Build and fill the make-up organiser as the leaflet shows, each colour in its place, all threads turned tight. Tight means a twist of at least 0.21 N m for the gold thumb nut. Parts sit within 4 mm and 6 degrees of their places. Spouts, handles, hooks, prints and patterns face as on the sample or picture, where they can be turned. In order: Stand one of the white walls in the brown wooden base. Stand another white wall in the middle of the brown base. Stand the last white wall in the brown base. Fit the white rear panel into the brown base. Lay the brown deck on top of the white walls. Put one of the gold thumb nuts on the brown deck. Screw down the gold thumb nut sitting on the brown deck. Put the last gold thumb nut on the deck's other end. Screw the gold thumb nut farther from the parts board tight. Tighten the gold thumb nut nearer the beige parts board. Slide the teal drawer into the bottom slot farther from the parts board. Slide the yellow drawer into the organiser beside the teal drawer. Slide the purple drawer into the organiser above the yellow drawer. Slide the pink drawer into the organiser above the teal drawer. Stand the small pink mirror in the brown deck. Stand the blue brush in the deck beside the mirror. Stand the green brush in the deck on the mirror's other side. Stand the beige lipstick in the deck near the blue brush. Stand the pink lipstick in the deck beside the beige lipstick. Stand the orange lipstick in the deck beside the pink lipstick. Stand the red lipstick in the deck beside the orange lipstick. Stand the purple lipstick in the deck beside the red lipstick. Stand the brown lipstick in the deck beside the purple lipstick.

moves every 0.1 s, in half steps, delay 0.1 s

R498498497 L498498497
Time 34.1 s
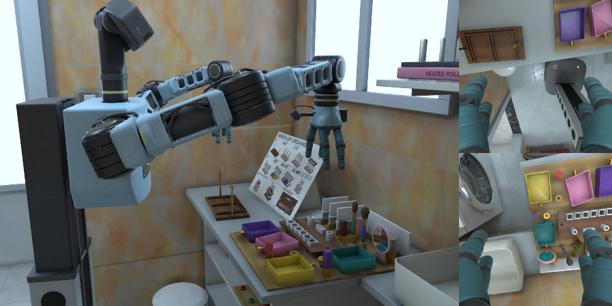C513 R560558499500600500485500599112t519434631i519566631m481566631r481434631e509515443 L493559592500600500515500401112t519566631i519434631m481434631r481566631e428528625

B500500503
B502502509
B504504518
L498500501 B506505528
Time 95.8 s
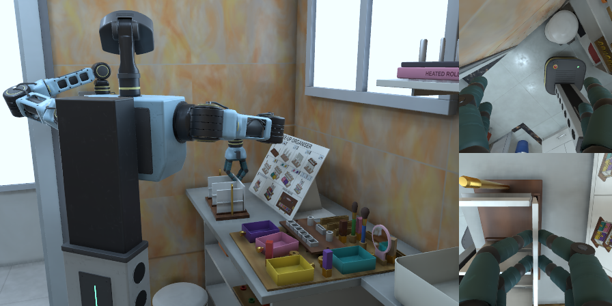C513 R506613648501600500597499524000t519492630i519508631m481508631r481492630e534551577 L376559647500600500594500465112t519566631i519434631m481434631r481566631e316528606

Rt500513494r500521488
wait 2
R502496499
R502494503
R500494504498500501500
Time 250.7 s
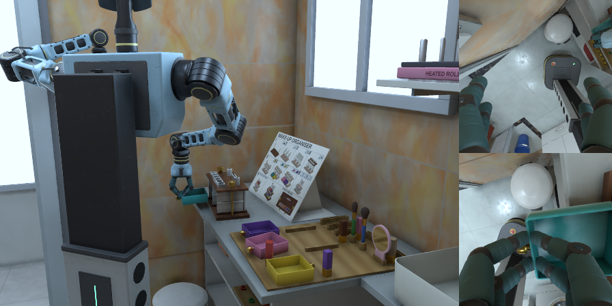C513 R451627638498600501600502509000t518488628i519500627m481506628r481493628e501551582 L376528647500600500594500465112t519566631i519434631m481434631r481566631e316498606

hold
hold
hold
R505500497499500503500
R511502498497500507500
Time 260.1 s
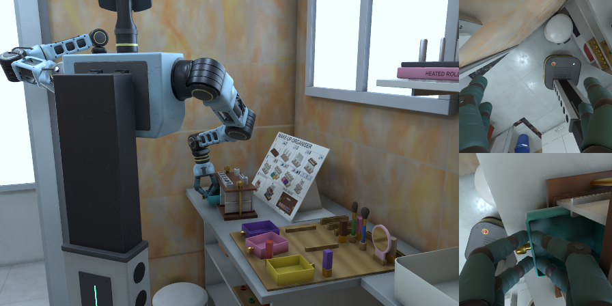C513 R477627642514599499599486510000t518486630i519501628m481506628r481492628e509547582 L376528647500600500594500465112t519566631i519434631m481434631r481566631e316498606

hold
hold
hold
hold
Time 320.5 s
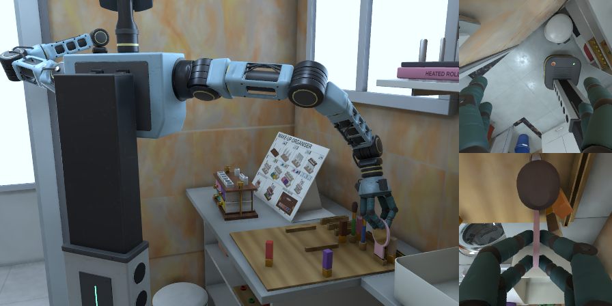C513 R606609519510593464596500527000t518493631i519509630m481508631r481492631e550511506 L377528647500600500594500465112t519566631i519434631m481434631r481566631e316498606

R410444559e481480455
R391442574e483488461
R382444587
R381448596
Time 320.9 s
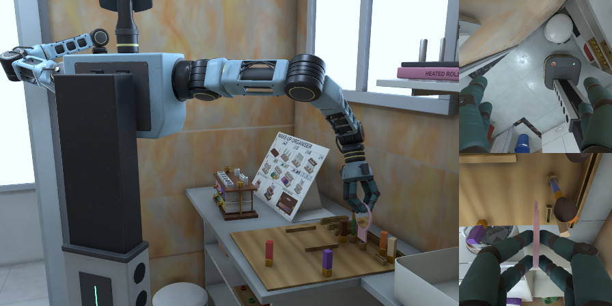C513 R594600528511593464597499526000t518493631i519509630m481508631r481492631e546507499 L377528647500600500594500465112t519566631i519434631m481434631r481566631e316498606

R387452605
R392456613
R395458618499502503500
R397462622
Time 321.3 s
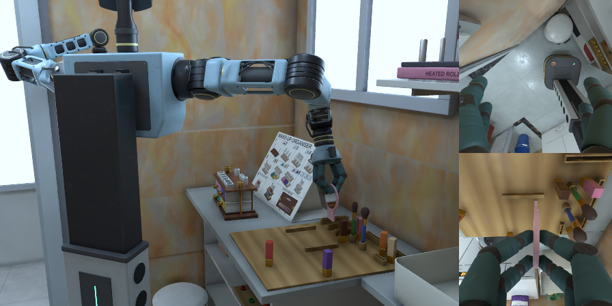C513 R575591546511593464597499526000t518493631i519509630m481508631r481492631e547507500 L376528647500600500594500465112t519566631i519434631m481434631r481566631e316497606

R401464624
R402466626
R406466628
R406468628e514522626
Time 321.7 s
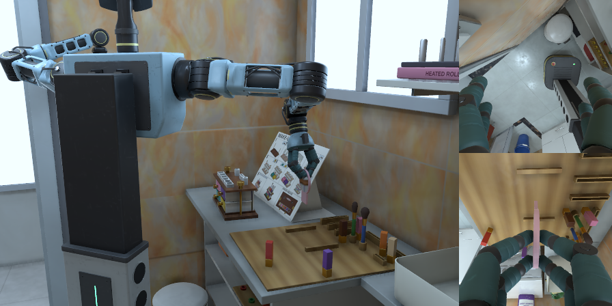C513 R558585567510593463597499525000t518493631i519509630m481508631r481492631e552511514 L376528647500600500594500465112t519566631i519434631m481434631r481566631e316498606

R407470630
R407472630
R410474630
R410476630
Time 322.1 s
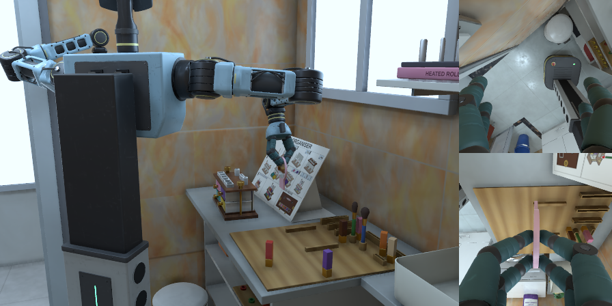C513 R543580590510592463597500525000t518493631i519509630m481508631r481492631e553515536 L376528647500600500594500465112t519566631i519434631m481434631r481566631e316498606

R411480632
R411482632501502502500e438492641
R412488634e422486639
R415492632
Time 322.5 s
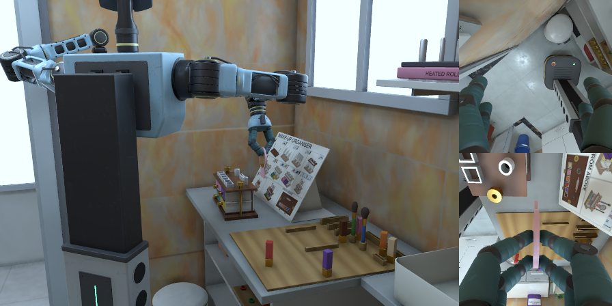C513 R528576613509592462597500525000t518493631i519509630m481508631r481492631e546517561 L376528647500600500594500465112t519566631i519434631m481434631r481566631e316498606

R424504619
R435516600
R455526567
R474528538
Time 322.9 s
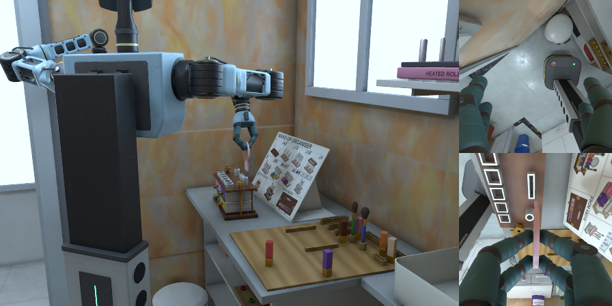C513 R514576634509592462597501524000t518493631i519509630m481508631r481492631e530516581 L376529647500600500594500465112t519566631i519434631m481434631r481566631e316498606

R492522514
hold
hold
R502500496502500499500
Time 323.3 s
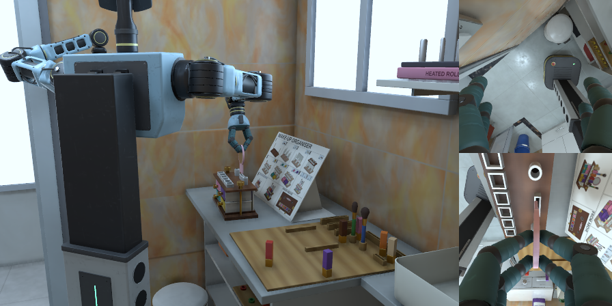C513 R511580639509592463597501524000t518493631i519509630m481508631r481492631e524518586 L376528647500600500594500465112t519566631i519434631m481434631r481566631e316498606

hold
hold
hold
hold
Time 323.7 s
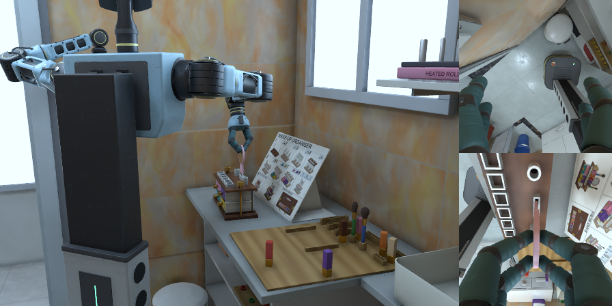C513 R511580639509592463597500524000t518493631i519509630m481508631r481492631e525518586 L376529647500600500594500465112t519566631i519434631m481434631r481566631e316498606

hold
R504500495
hold
R504500495t500513494i500480489r500521488
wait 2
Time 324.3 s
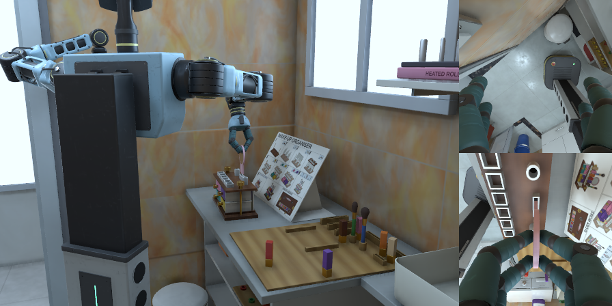C513 R512581639509593463597500524000t518493631i519509630m481508631r481492631e525518586 L376528647500600500594500465112t519566631i519434631m481434631r481566631e316498606

hold
R501500497
R501504494500498500500
R501508494
R501512494
R501512497
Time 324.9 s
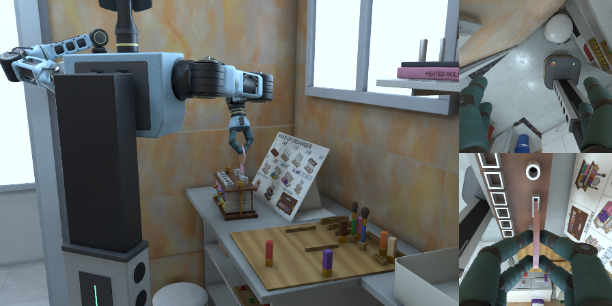C513 R512582639509592463597500525000t518493631i519509630m481508631r481492631e525518585 L376528647500600500594500465112t519566631i519434631m481434631r481566631e316498606

R501512497
R501510497
R501512497
R502498496
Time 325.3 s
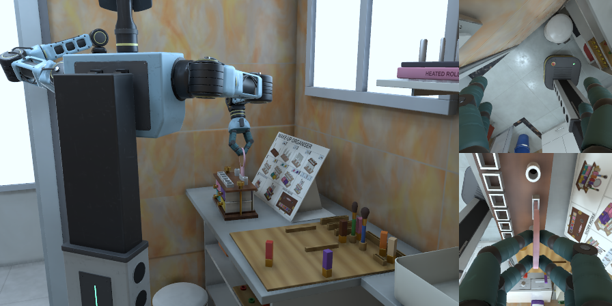C513 R512583639510592463597500525000t518493631i519509630m481508631r481492630e524519586 L376528647500600500594500465112t519566631i519434631m481434631r481566631e316498606

hold
R502498496
hold
hold
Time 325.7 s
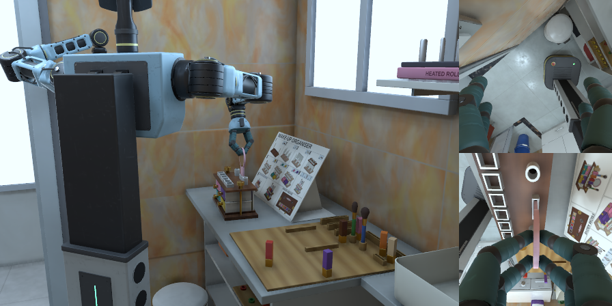C513 R512583639509592463597500525000t518493631i519509630m481508631r481492630e524519586 L376529647500600500594500465112t519566631i519434631m481434631r481566631e316498606

hold
hold
R501498497
hold
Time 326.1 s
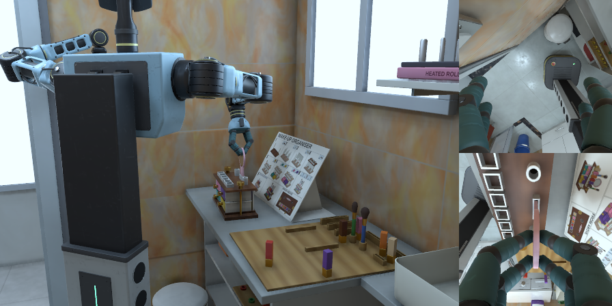C513 R512583639510592463597500525000t518493631i519509630m481508631r481492630e525519586 L376528647500600500594500465112t519566631i519434631m481434631r481566631e316498606

R501502497
R501508497
R501510497
R501512497
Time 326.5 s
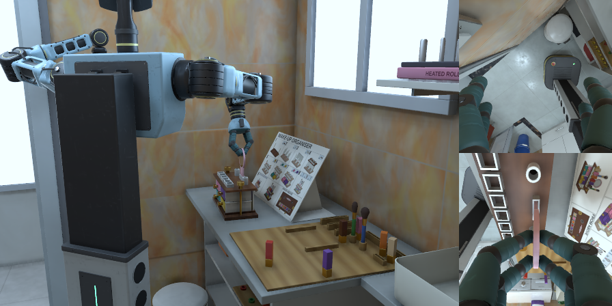C513 R512584639509592463597500525000t518493631i519509630m481508631r481492630e524519586 L376528647500600500594500465112t519566631i519434631m481434631r481566631e316498606

R501512497
R502512496
R502510496
R501510497
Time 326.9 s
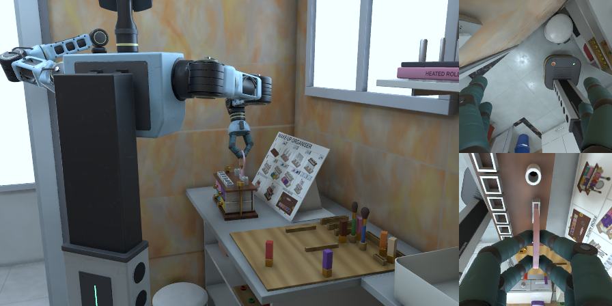C513 R512586639509592463597500525000t518493631i519509630m481508631r481492630e524520586 L376528647500600500594500465112t519566631i519434631m481434631r481566631e316498606

R501512497
R501510497
hold
R501498497i500479488m500479489
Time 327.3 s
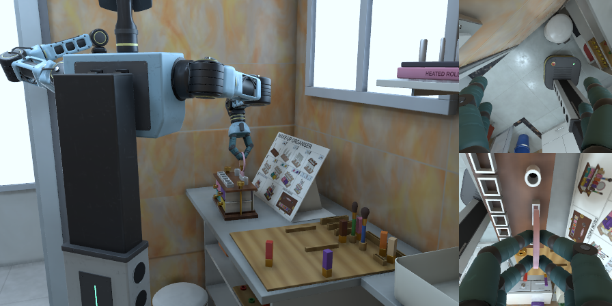C513 R512588639509592463597500525000t518493631i519509630m481508631r481492630e523521586 L376528647500600500594500465112t519566631i519434631m481434631r481566631e316498606

hold
hold
hold
hold
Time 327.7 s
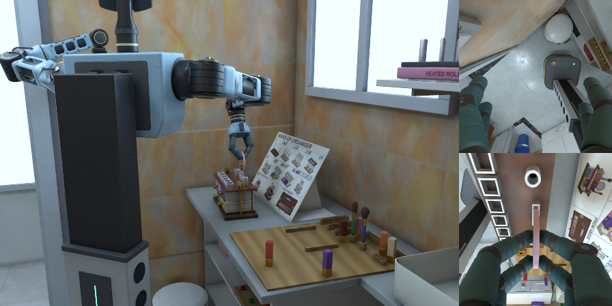C513 R512587639509592463597500525000t518493631i519509630m481508631r481492630e523521586 L376529647500600500594500465112t519566631i519434631m481434631r481566631e316498606

hold
Rt500508496i500486493m500486493r500514493
Rt500502500i500497499m500497499r500503499
Rt500498500i500502500m500502500r500499500
Rt500497500i500504500m500504500r500497500
Rt500493500i500506500m500507500r500494500
Rt500484500i500516500m500516499r500483500
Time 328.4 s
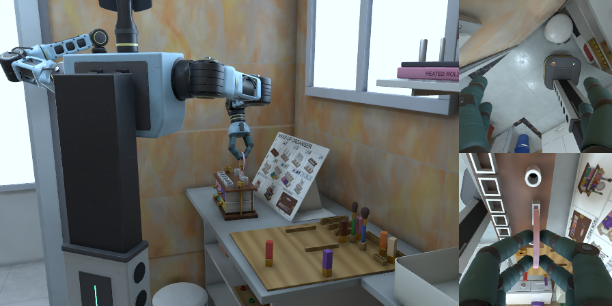C513 R512587639509592463597500525005t518490631i519512631m481511631r481490631e523521586 L376528647500600500594500465112t519566631i519434631m481434631r481566631e316498606

Rt500486500i500511500m500513500r500487500
Rt500491500i500508500
Rm500503500
hold
